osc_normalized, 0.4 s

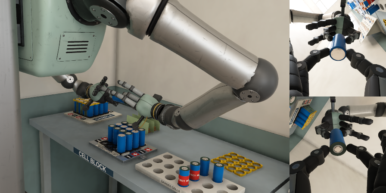R 413 50 214, 6 100 2, -70 3 71, 30, tips 0 -24 145, 23 77 145, 0 24 147, -23 78 145. L 419 130 210, -11 -99 9, 69 -14 -71, 27, tips 0 23 145, 23 -87 141, 0 -21 146, -23 -86 142. Base. Camera -371 -715 511, 73 64 -25, 67 -74 5

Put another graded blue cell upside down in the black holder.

[0.007, -0.355, -0.034, -0.193, 0.018, 0.011, 0.33, 0.000, -0.056, 0.000, 0.000, 0.089, -0.049, 0.000, 0.053, -0.002, 0.000, 0.084, -0.045, -0.063, -0.031, -0.041, 0.294, -0.041, 0.040, 0.82, 0.000, -0.006, -0.003, 0.000, -0.006, -0.002, 0.000, 0.000, 0.000, 0.000, 0.016, 0.006, 0.000, 0.000, 0.000]
